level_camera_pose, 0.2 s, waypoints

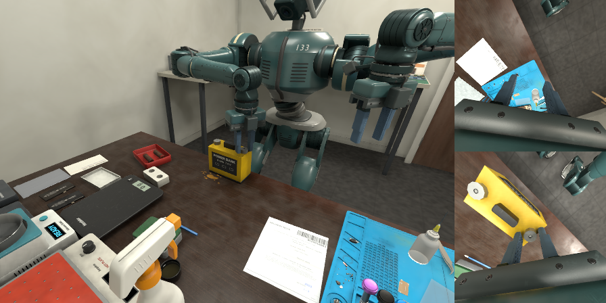R 54 319 605, 0 100 0, 93 0 37, 31. L 315 204 448, 0 100 0, 97 0 25, 50. Base. Camera 436, 0 48 88, 100 0 0
R513580401500600500593500537031 L579551362500600500597500525050 B500500500

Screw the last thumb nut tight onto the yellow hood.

R513580401500600500593500537010
